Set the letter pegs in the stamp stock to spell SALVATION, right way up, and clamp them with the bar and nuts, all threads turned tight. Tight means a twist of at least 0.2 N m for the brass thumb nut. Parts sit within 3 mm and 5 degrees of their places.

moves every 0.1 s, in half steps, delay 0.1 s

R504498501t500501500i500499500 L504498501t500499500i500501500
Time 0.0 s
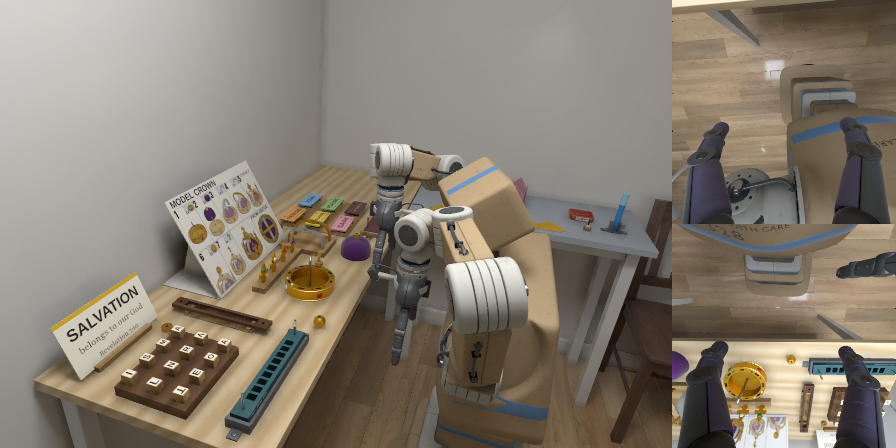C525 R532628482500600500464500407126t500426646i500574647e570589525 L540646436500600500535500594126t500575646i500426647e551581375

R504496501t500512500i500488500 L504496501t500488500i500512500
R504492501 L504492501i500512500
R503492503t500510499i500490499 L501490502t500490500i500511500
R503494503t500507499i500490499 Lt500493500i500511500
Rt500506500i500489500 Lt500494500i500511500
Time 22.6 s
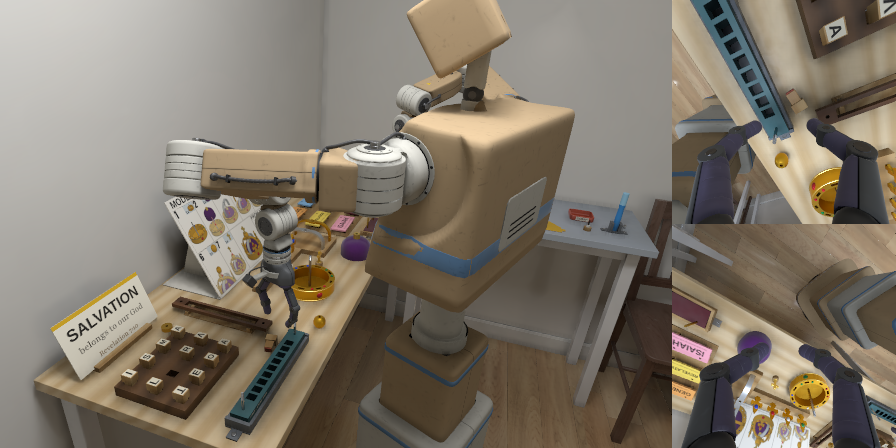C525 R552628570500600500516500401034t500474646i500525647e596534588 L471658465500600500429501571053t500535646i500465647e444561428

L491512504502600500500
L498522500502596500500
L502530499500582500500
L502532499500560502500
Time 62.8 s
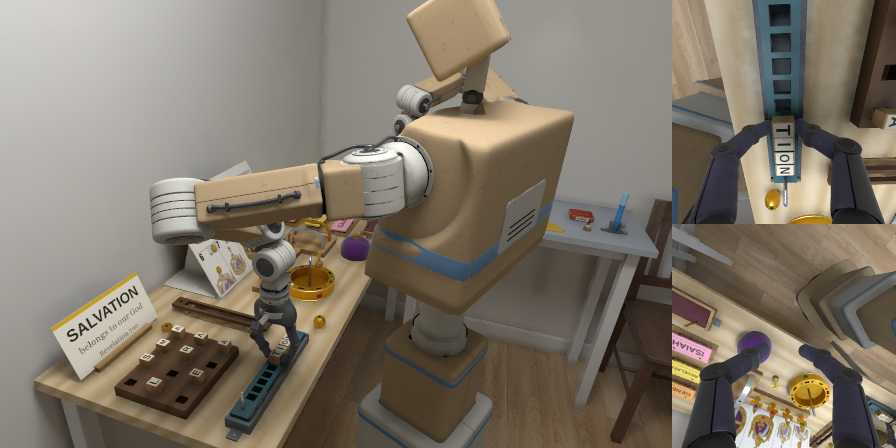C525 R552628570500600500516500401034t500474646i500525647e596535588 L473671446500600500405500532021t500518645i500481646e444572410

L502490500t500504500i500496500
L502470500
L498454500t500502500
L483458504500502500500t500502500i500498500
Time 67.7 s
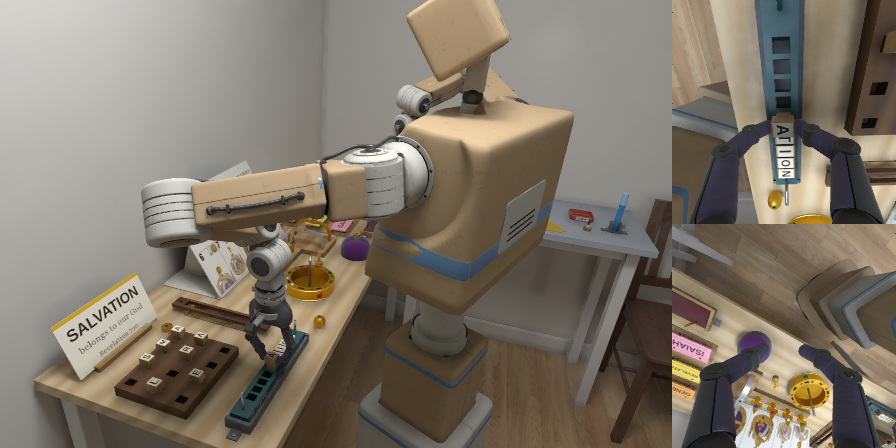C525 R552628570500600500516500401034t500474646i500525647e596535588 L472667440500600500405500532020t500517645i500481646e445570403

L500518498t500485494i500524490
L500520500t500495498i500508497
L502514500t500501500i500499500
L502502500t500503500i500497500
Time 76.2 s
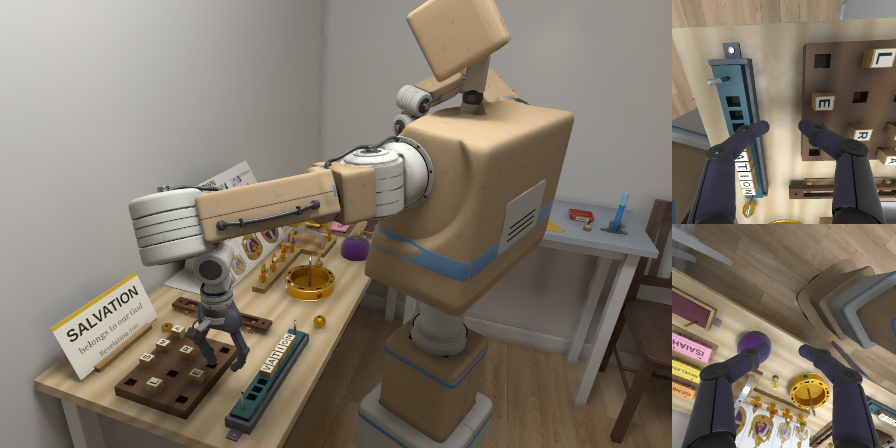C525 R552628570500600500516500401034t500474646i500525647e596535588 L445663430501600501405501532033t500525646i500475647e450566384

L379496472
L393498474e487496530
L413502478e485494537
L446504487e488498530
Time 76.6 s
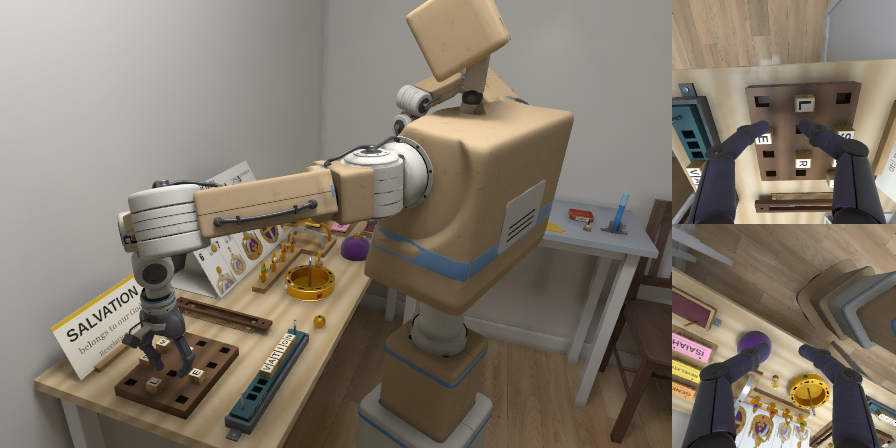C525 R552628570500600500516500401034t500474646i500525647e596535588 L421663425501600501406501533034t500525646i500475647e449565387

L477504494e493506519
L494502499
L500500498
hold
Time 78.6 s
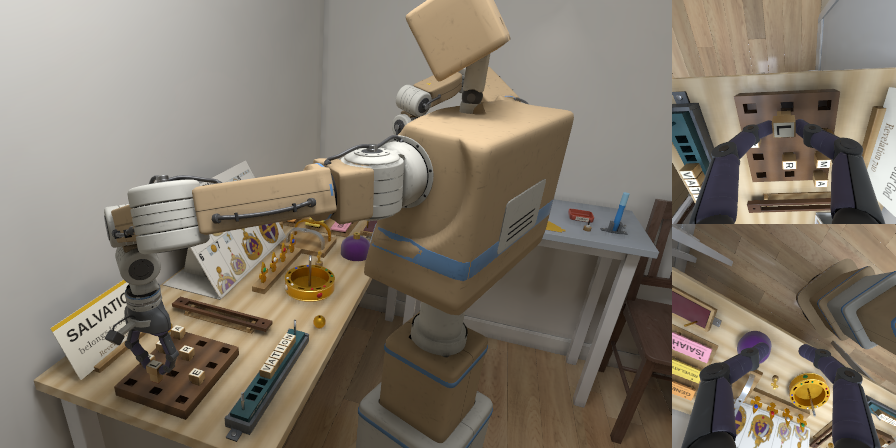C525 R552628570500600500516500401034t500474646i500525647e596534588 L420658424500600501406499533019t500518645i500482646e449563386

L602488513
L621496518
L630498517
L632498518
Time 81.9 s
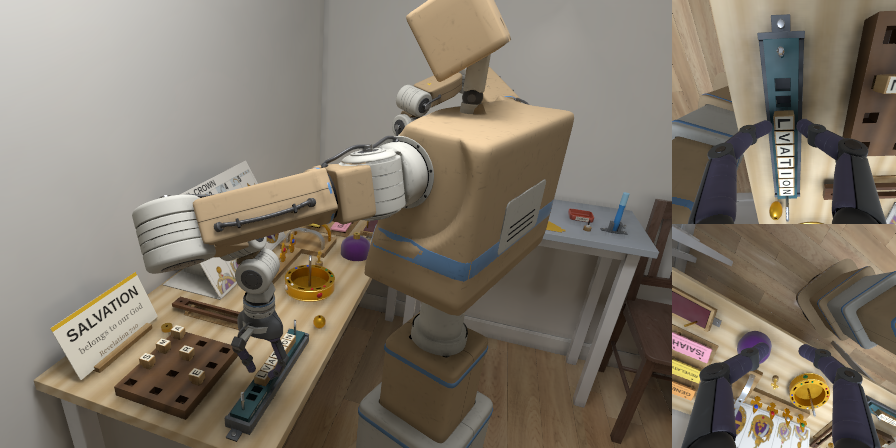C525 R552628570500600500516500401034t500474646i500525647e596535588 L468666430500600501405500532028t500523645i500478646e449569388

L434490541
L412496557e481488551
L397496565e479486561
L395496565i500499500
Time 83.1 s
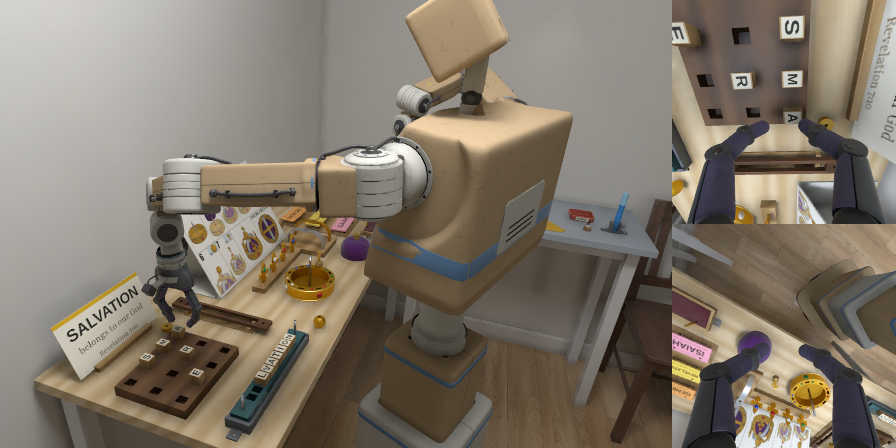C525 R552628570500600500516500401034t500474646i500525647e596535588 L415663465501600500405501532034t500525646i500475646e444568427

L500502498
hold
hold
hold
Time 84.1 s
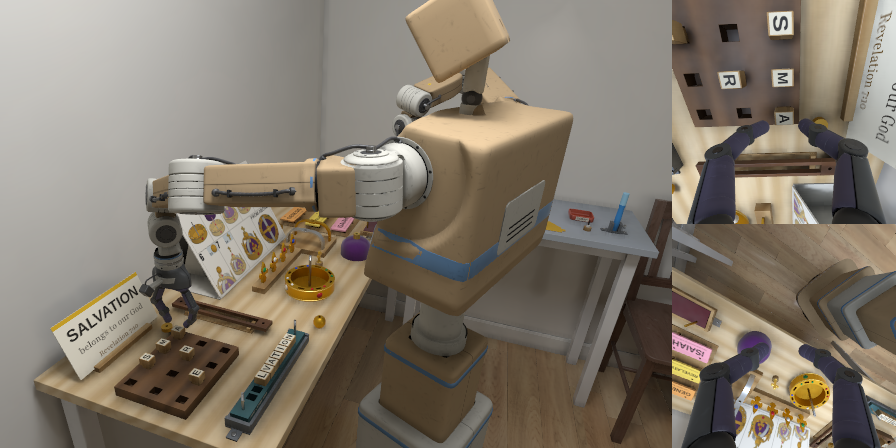C525 R552628570500600500516500401034t500474646i500525647e597535588 L414665466500600500405500532034t500525646i500475646e445569429

hold
L503510497
L503522495t500495500i500504500
L503528497
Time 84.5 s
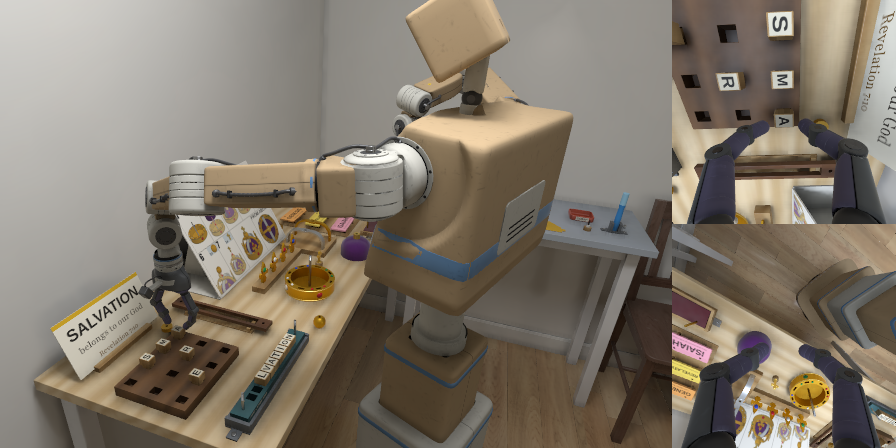C525 R552628570500600500516500401034t500474646i500525647e597535588 L414667465500600500405500532033t500525646i500475646e445569429

L502526499t500495500i500504500
L502516499t500496500i500504500
Li500504500
L504492499t500495498i500506498
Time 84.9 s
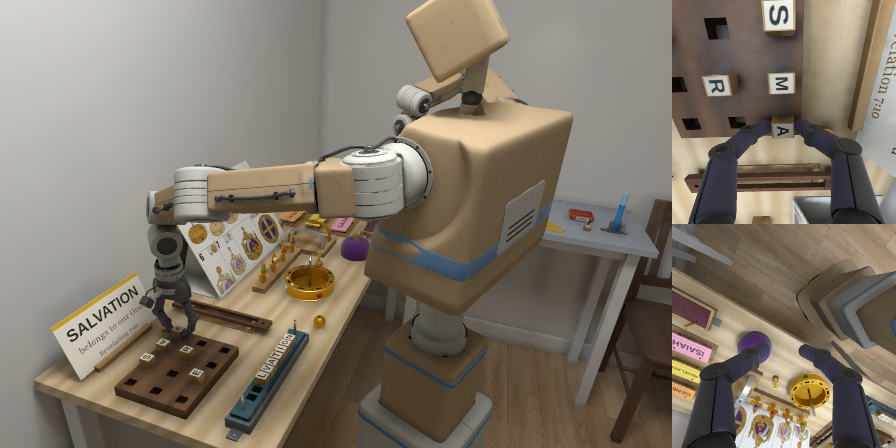C525 R552628570500600500516500401034t500474646i500525647e597535588 L413671465500600500405500532024t500519646i500479646e446573431

L504482499t500485494i500522491
L503456497t500475487i500536481
L505434495t500472485i500540477
L517432488t500472485
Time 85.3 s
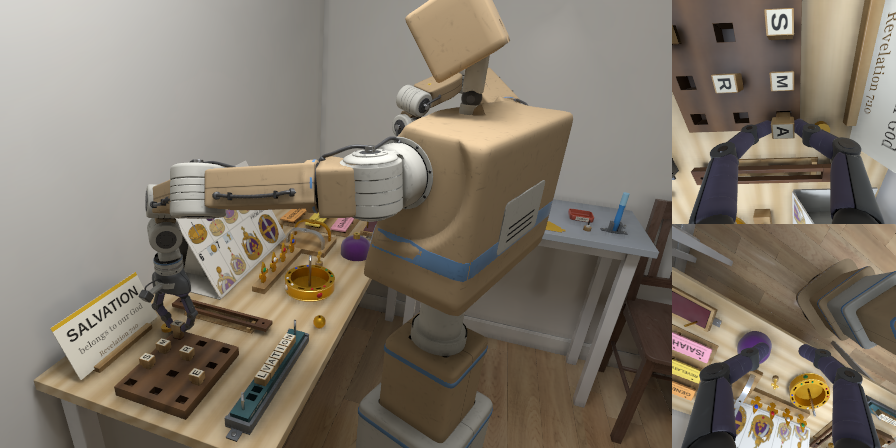C525 R552628570500600500516500401034t500474646i500525647e597535588 L413666465500600500405500532020t500517645i500481646e445571429

L535446476t500473486
L560470455e492474432
L586488437
L600498428
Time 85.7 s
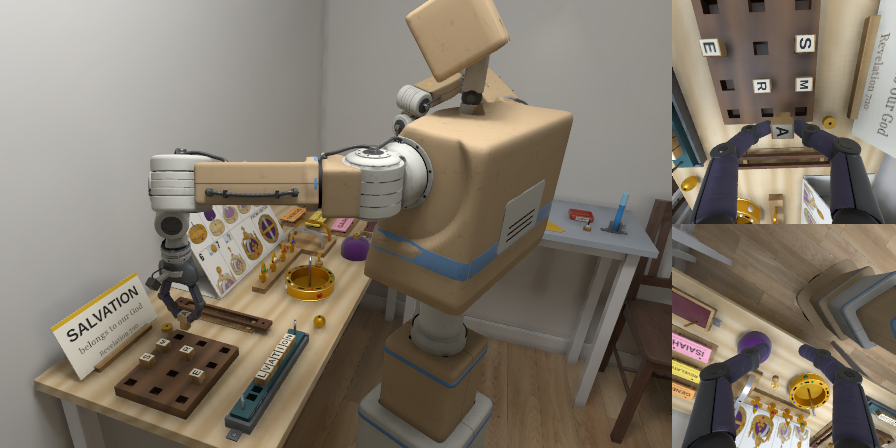C525 R552628570500600500516500401034t500474646i500525647e597535588 L425657456499600500405499532019t500517645i500481646e443562412

L605498423
L605498423499502498500
L607498423
L607500423
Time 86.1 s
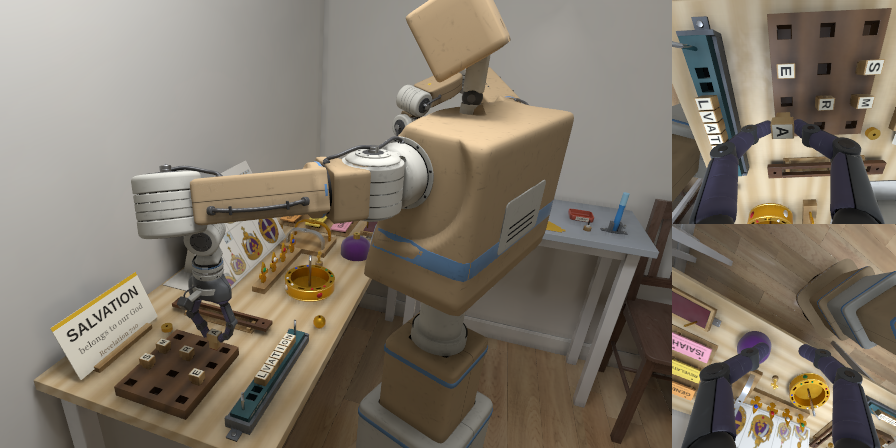C525 R552628570500600500516500401034t500474646i500525647e596535588 L443657442499600500406499533019t500517645i500481646e445563397

L605500425
L590504436
L573508448
L545510470
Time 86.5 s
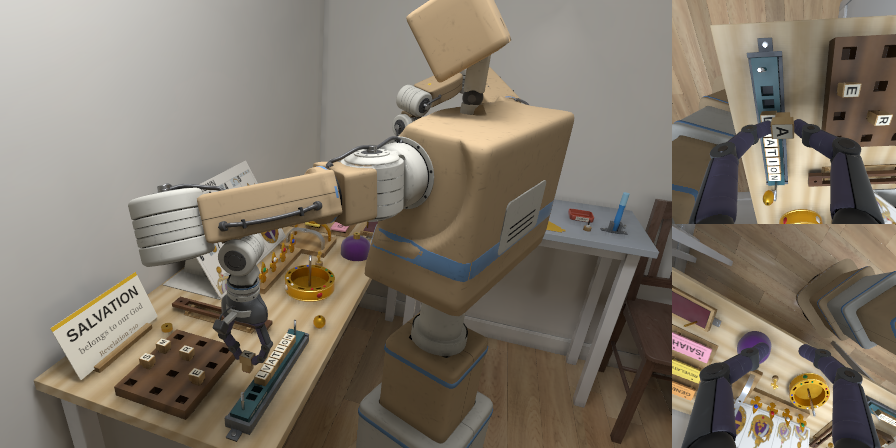C525 R552628570500600500516500401034t500474646i500525647e596535588 L463658428499600500406499533019t500517645i500481646e450565383

L520512486
L507508496
L504504499
hold
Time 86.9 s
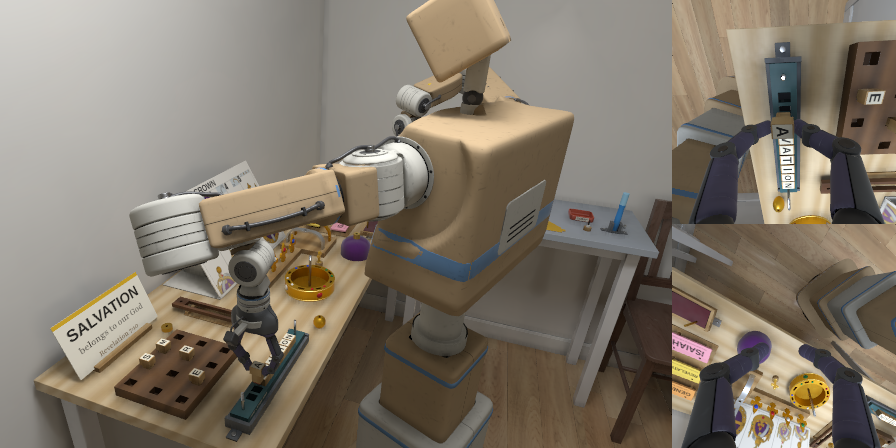C525 R552628570500600500516500401034t500474646i500525647e596535588 L467660425500600500406500533019t500517645i500481646e452566380

hold
hold
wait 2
L500498502e495494503
Le496496507
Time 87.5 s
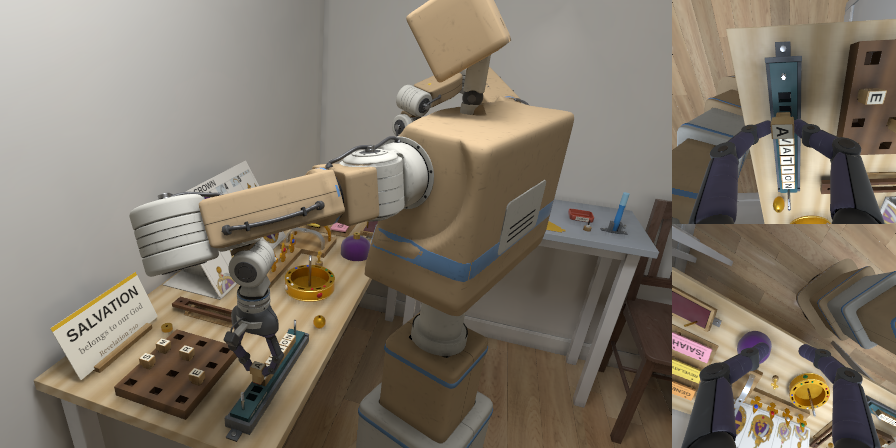C525 R552628570500600500516500401034t500474646i500525647e596535588 L467660425500600500406500533019t500517645i500481646e452566380

hold
hold
hold
L502504499500498500500
L501514496500496500500
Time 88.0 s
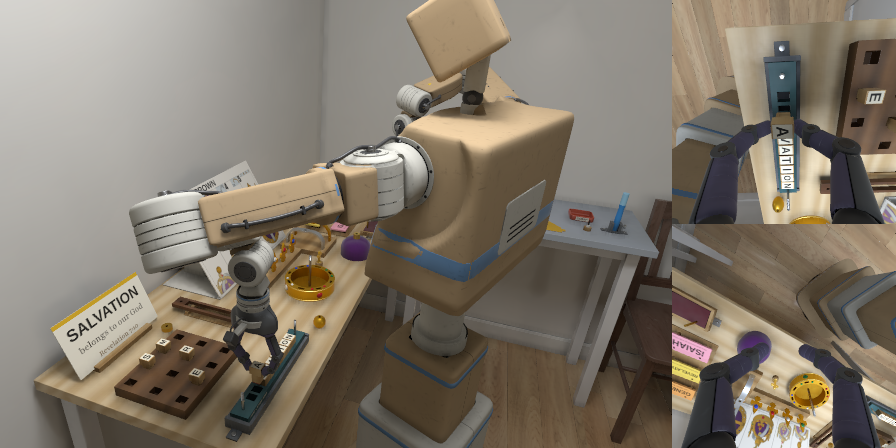C525 R552628570500600500516500401034t500474646i500525647e596535588 L466660425500600500406500533019t500517645i500481646e452566380

L501518496
L500518498
L502518499
L504516499
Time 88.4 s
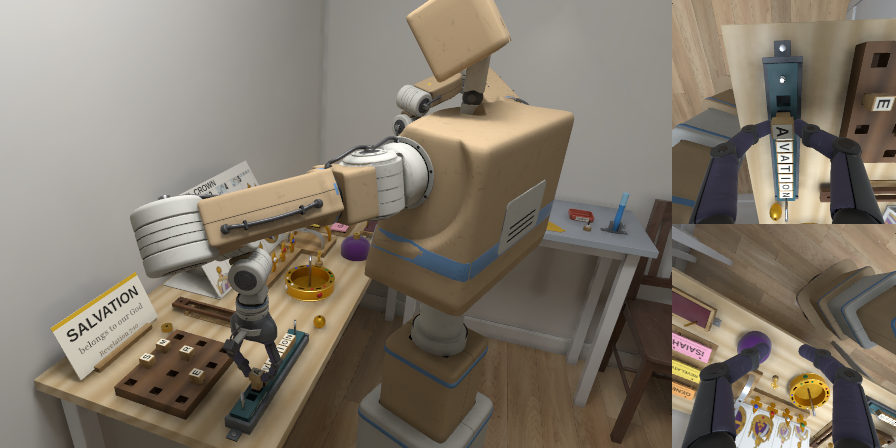C525 R552628570500600500516500401034t500474646i500525647e596535588 L466665424501600499405501532019t500517645i500481646e452568381

L502510500
hold
hold
hold
L502508500
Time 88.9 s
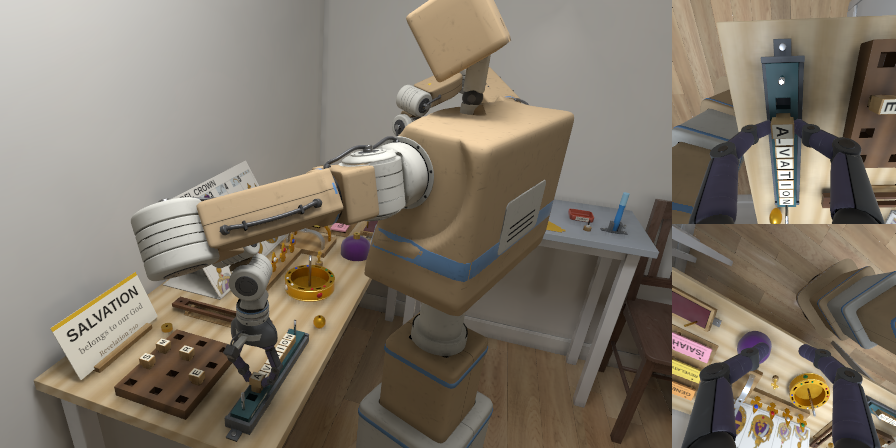C525 R552628570500600500516500401034t500474646i500525647e596535588 L466667424501600500405501532019t500517645i500481646e452569381

L502518500t500479491i500532484
L502518499t500493497i500512496
L502512500t500501500i500499500
L502502500t500503500i500497500
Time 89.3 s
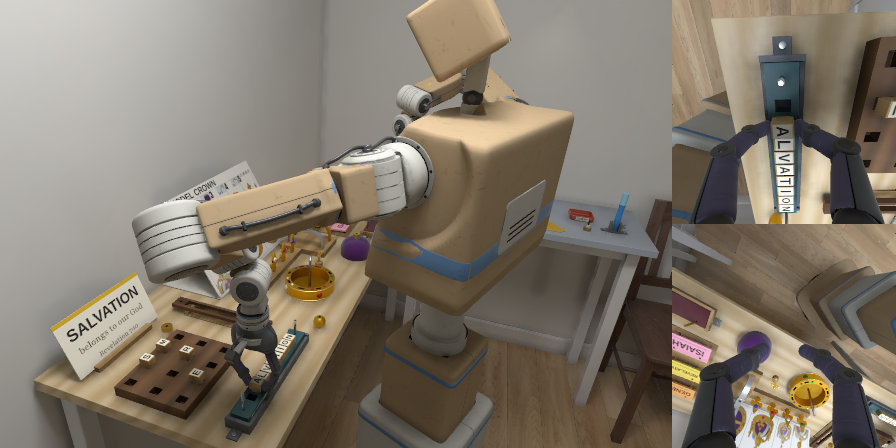C525 R552628570500600500516500401034t500474646i500525647e596535588 L466670425501600500405501532021t500518645i500481646e451570382

L502490500t500504500i500496500
L502468499
L498454500t500503500i500499500
L482460506t500503500i500499500
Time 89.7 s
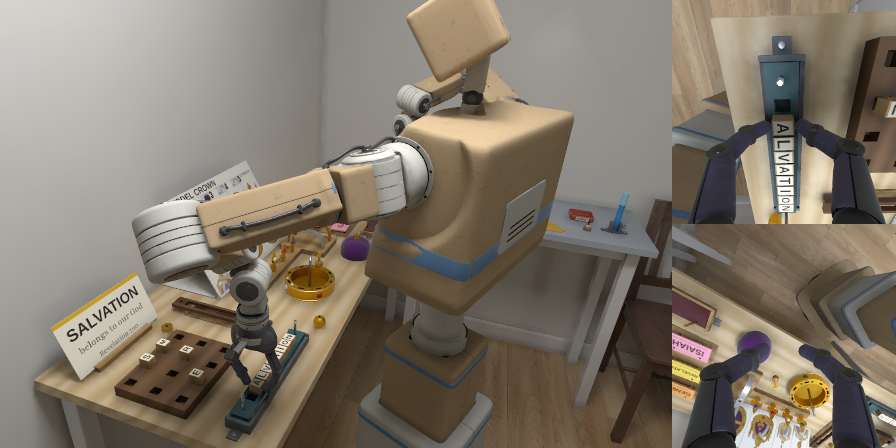C525 R552628570500600500516500401034t500474646i500525647e596535588 L466668425501600500405501531028t500522645i500477646e452569382

L458476510500502500500
L425488519t500502501i500499501
L397494526e484488531
L383498531e477486542
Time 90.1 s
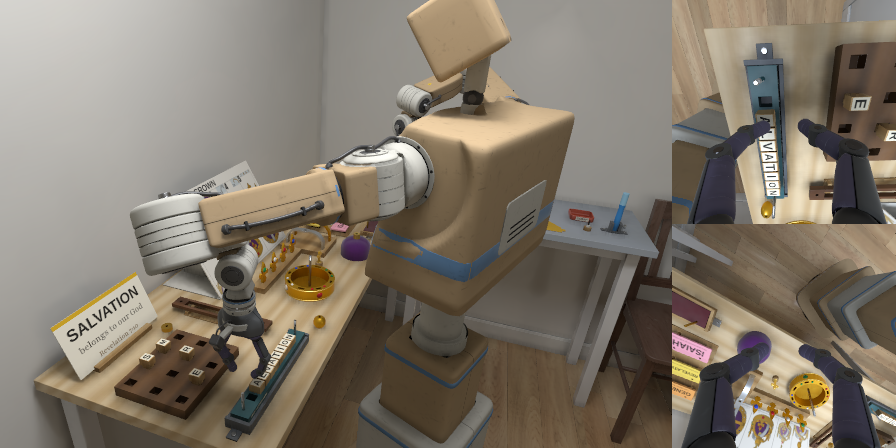C525 R552628570500600500516500401034t500474646i500525647e596535588 L457663427501600500405501532032t500525645i500476646e451566381

L379498530e477494550
L377496530e477500558
L379496530e476498572
L381498530e477506585
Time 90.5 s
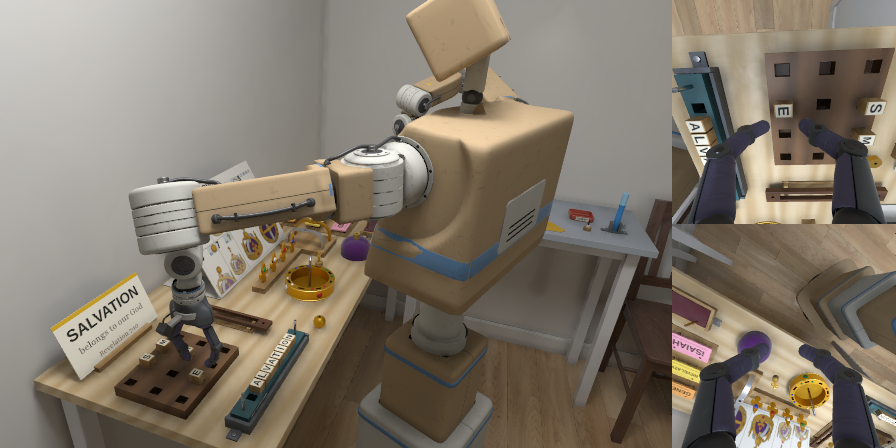C525 R552628570500600500516500401034t500474646i500525647e596534588 L432663434502600500405501532033t500525646i500475647e447565391

L390498529e484508591
L414500522e490514584
L443502515e496516567
L474504504499500504500e499512537
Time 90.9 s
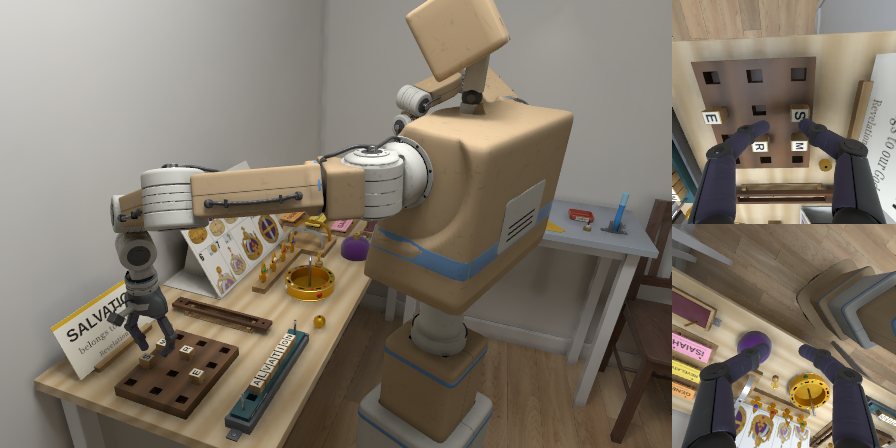C525 R552628570500600500516500401034t500474646i500525647e596535588 L409663440502600500405501532033t500525646i500475647e443566409

L494504499
L502502499
hold
hold
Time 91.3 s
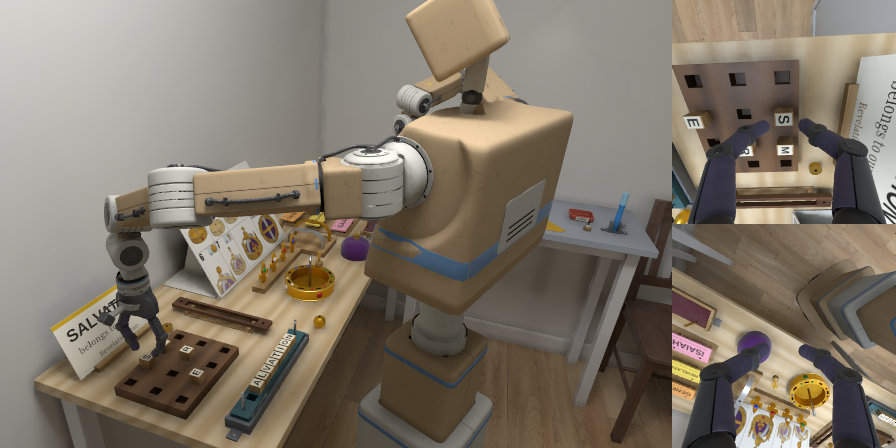C525 R552628570500600500516500401034t500474646i500525647e596535588 L405665441500600500405500533033t500525646i500475647e443568413

hold
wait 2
L505496497
hold
hold
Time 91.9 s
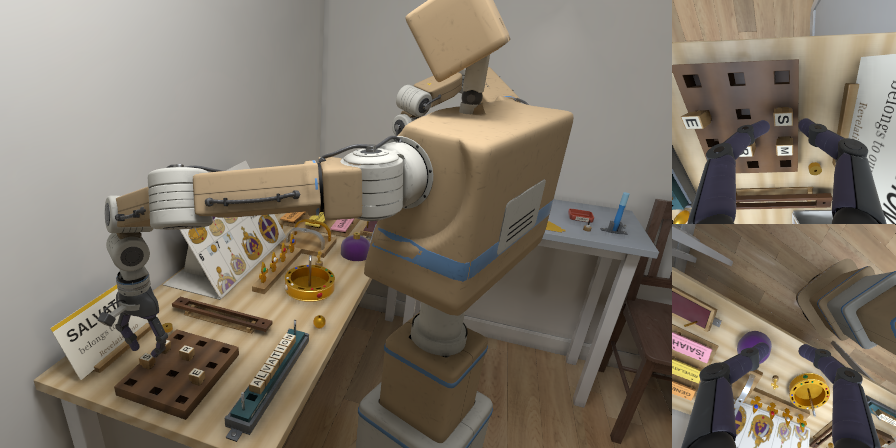C525 R552628570500600500516500401034t500474646i500525647e596535588 L405665441500600500405500532033t500525646i500475647e443568413

hold
L506508499
L506522499t500495500i500506500
L504528499
L504526499t500495500i500506500
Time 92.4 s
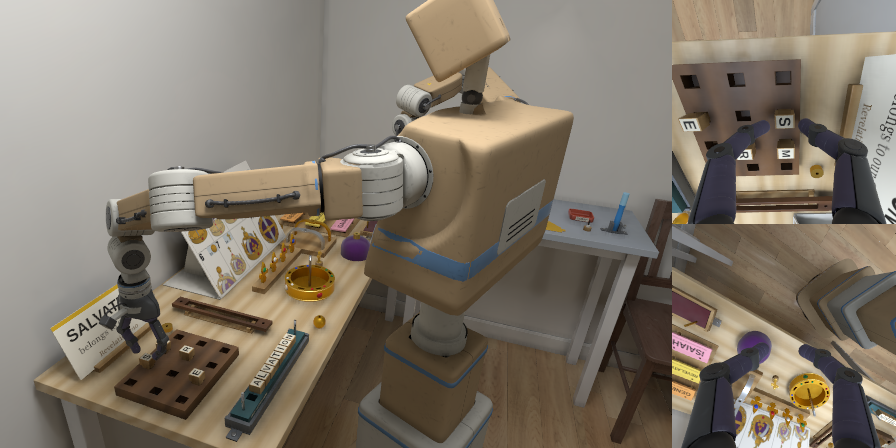C525 R552628570500600500516500401034t500474646i500525647e596535588 L405667441500600500405500532031t500524646i500476647e444569413

L504516501t500497499i500505498
Lt500486495i500520492
L504492499t500476489i500533483
L504482499t500472485i500539477
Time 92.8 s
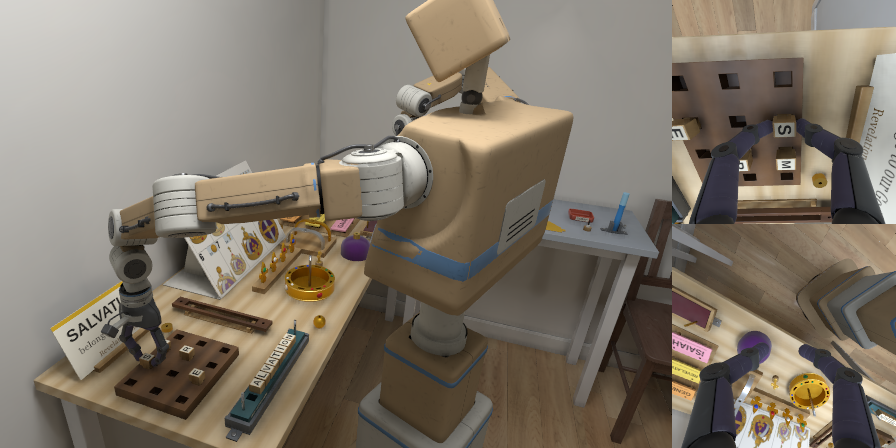C525 R552628570500600500516500401034t500474646i500525647e596535588 L405671441500600500405500533022t500520646i500482646e444572415

L502456499t500473486i500538478
L507432498t500474487
L522432495t500474487i500539477
L540446487
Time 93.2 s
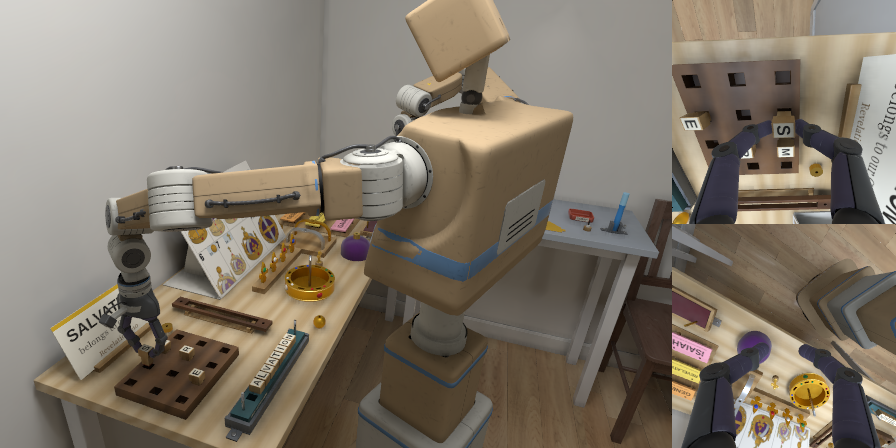C525 R552628570500600500516500401034t500474646i500525647e596535588 L405664441500600500405500532019t500518645i500482646e443567411

L572470476
L599488467
L617496461
L624498458
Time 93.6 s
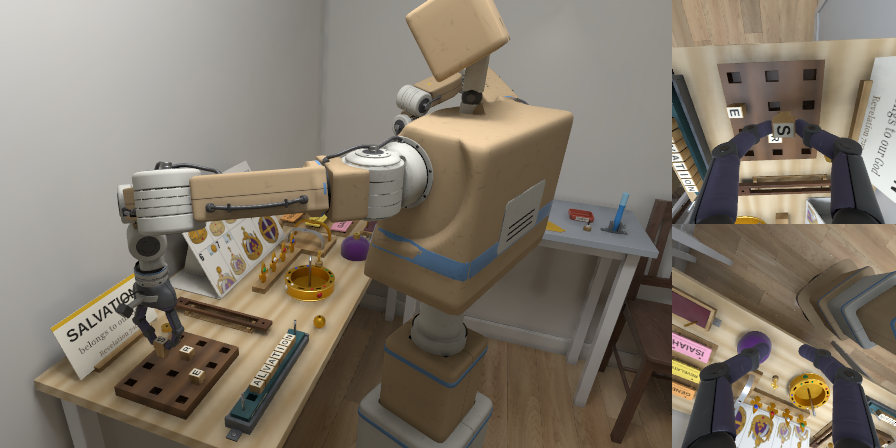C525 R552628570500600500516500401034t500474646i500525647e596535588 L418657436499600500405499532019t500518645i500482646e445562396

L625500459e525498438
L625498459
L623498460
L619502461
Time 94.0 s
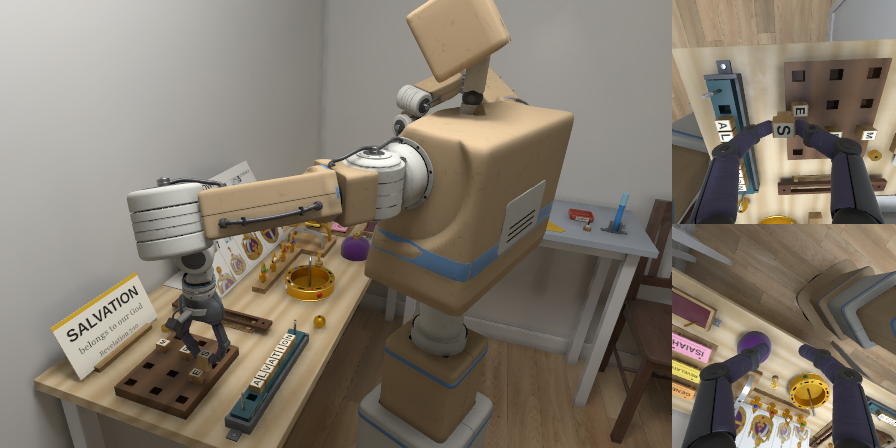C525 R552628570500600500516500401034t500474646i500525647e596535588 L444657427499600500405499532019t500518645i500482646e451562380

L596506468
L569510478
L538512489
L516510496
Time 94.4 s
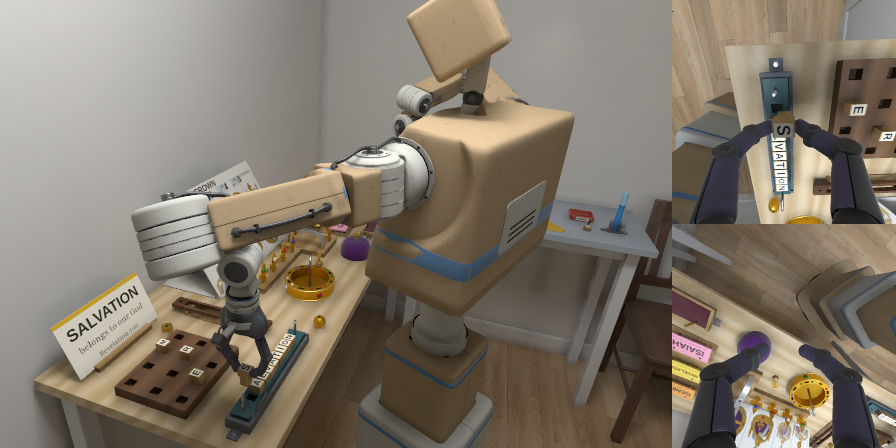C525 R552628570500600500516500401034t500474646i500525647e596535588 L463658420499600500405499532019t500518645i500482646e455564374

L502506499
L502500500500502498500
L502498500
L502498500500500500500
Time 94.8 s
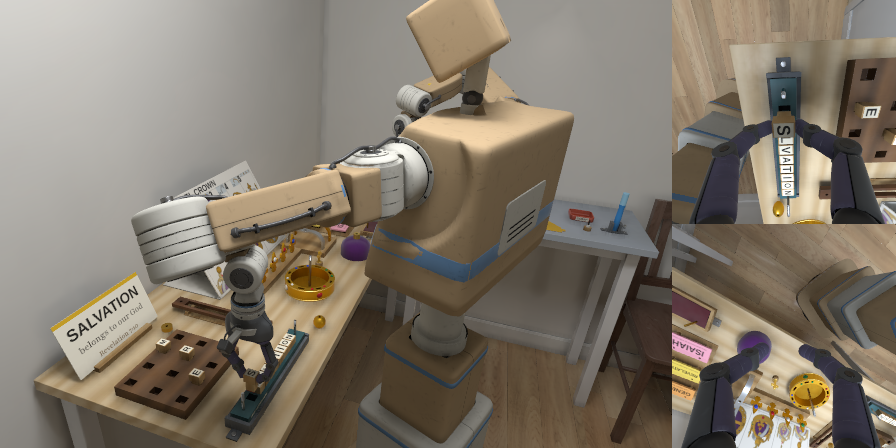C525 R552628570500600500516500401034t500474646i500525647e596535588 L465660420500600500406500533019t500518645i500482646e456565374

L502498499
hold
L502498499
L502512499500498500500
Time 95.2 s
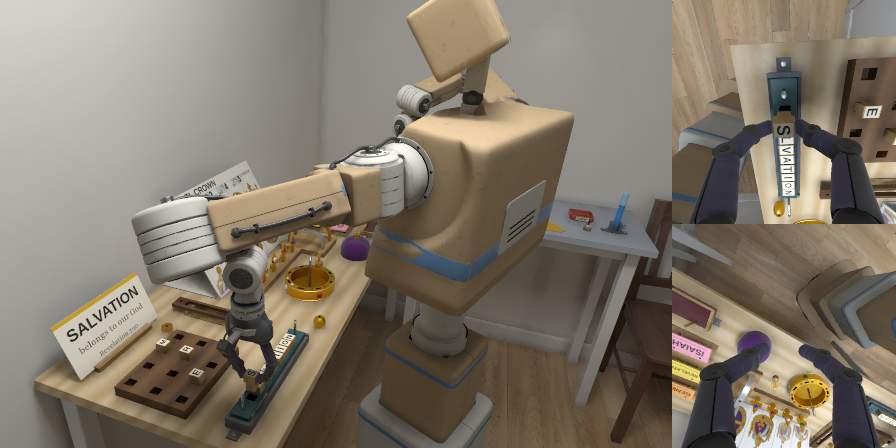C525 R552628570500600500516500401034t500474646i500525647e596535588 L465660420501600500406500533019t500518645i500482646e456565374

L502524499
L502528500500498500500
L502524500
L502514499
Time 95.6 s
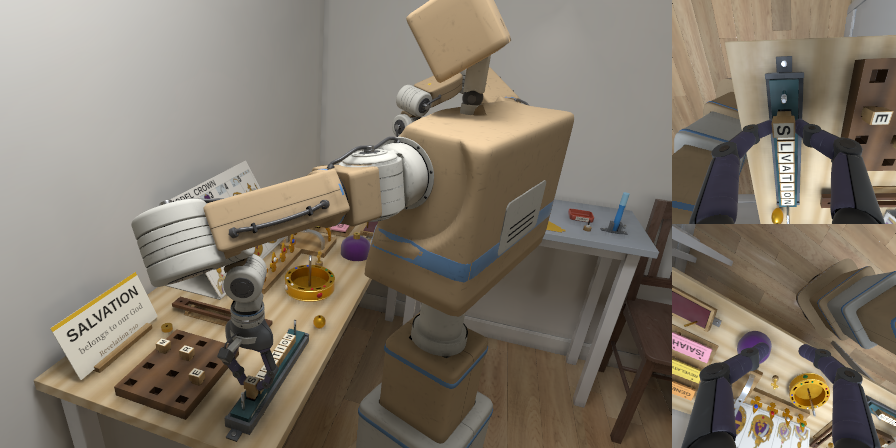C525 R552628570500600500516500401034t500474646i500525647e596535588 L465665420501600500405501532019t500518645i500482646e455566375

L502504499
hold
hold
L502508500
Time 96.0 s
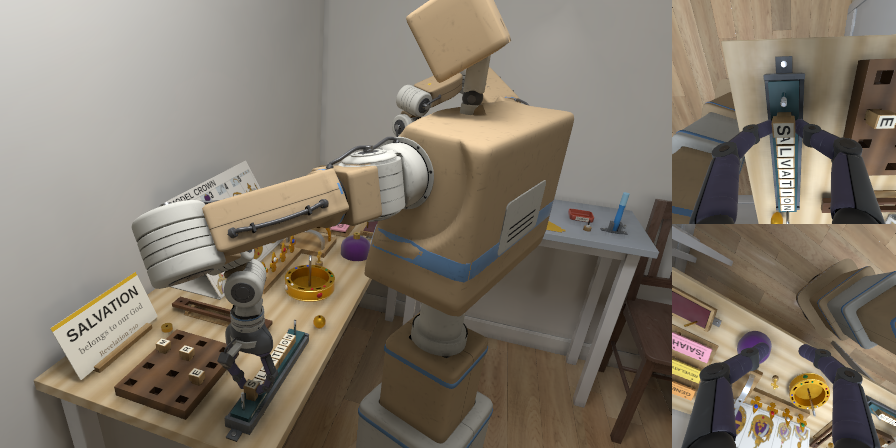C525 R552628570500600500516500401034t500474646i500525647e596535588 L465667419501600500405501532019t500518645i500482646e455567375

L502518500t500480491i500531485
L502518500t500493497i500511496
L502512500t500501500i500499500
L502502500t500503500i500497500
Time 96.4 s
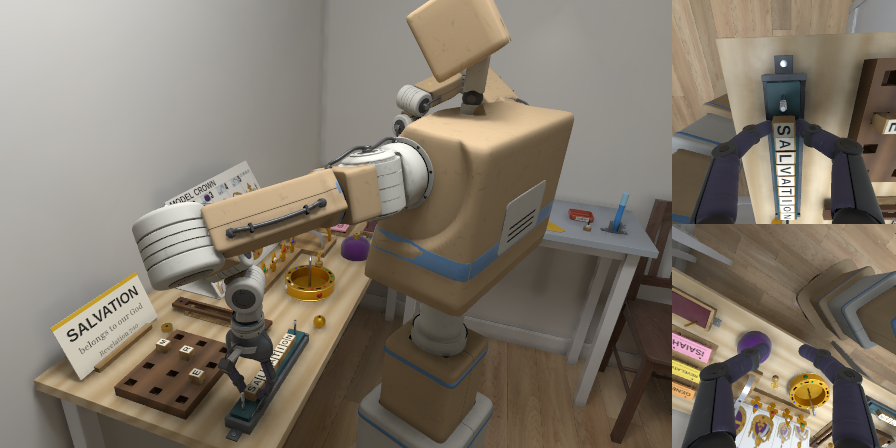C525 R552628570500600500516500401034t500474646i500525647e596535588 L465670420501600500405501532021t500519645i500482646e454568377

L502488500t500504500i500496500
L502464500
L501444504500496502500i500497500
L492444523500480502500t500502500
